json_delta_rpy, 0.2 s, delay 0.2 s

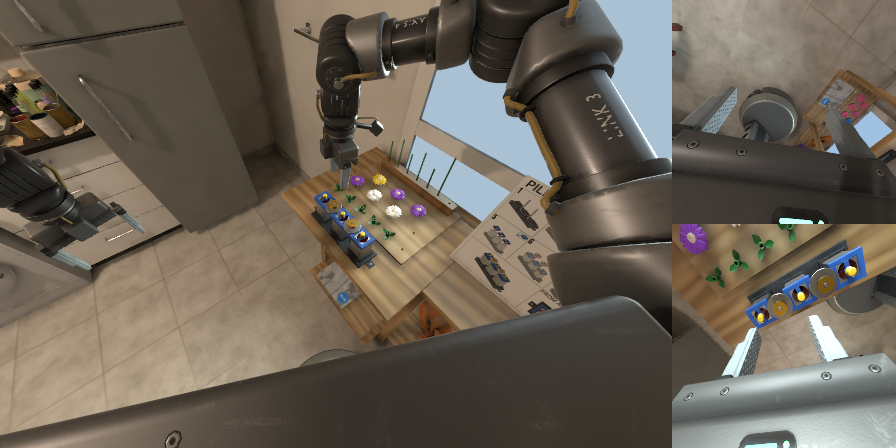R 574 -113 236, 1 0 -100, -98 -18 -1, 60. L 481 440 202, 0 0 -100, 68 -74 0, 110. Base. Head -11 54. Camera 121 -15 649, 58 -11 -81, -19 -98 0

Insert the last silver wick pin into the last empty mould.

{}
